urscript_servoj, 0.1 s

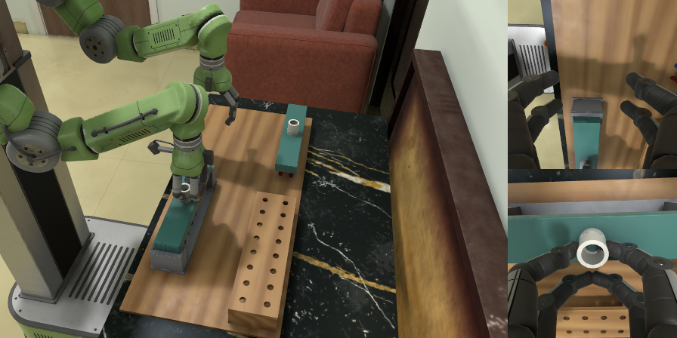R joints -17 -7 23 96 121 145 49, 422 -97 829, 1 -1 -100, 0 100 -1, 20, tips 19 -18 145, 18 18 145, -18 4 141, -18 -5 141. L joints -8 -24 51 87 117 151 -55, 412 153 873, 0 0 -100, 100 0 0, 72, tips 18 44 147, 18 -44 146, -18 -44 146, -18 43 146. Torso joints 734. Base. Camera 668 -793 1597, -11 72 -69, 98 18 4
servoj([-0.2925, -0.1307, 0.4012, 1.6810, 2.1168, 2.5384, 0.8484]) # right
rq_move(214) # right
set_thumb([0.019, -0.018, 0.145]) # right
set_index([0.018, 0.018, 0.145]) # right
set_middle([-0.018, 0.004, 0.141]) # right
set_ring([-0.018, -0.005, 0.141]) # right
servoj([-0.1374, -0.4189, 0.8891, 1.5231, 2.0393, 2.6411, -0.9626]) # left
rq_move(110) # left
set_thumb([0.018, 0.044, 0.147]) # left
set_index([0.018, -0.044, 0.146]) # left
set_middle([-0.018, -0.044, 0.146]) # left
set_ring([-0.018, 0.043, 0.146]) # left
set_torso([0.734])
set_base([0.000, 0.000, 0.0000])

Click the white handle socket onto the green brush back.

servoj([-0.2995, -0.1258, 0.3901, 1.6779, 2.1197, 2.5254, 0.8647]) # right
rq_move(243) # right
set_thumb([0.019, -0.014, 0.143]) # right
set_index([0.018, 0.012, 0.143]) # right
set_middle([-0.018, 0.000, 0.139]) # right
set_ring([-0.018, -0.001, 0.139]) # right
servoj([-0.1365, -0.4177, 0.8875, 1.5229, 2.0407, 2.6398, -0.9623]) # left
rq_move(111) # left
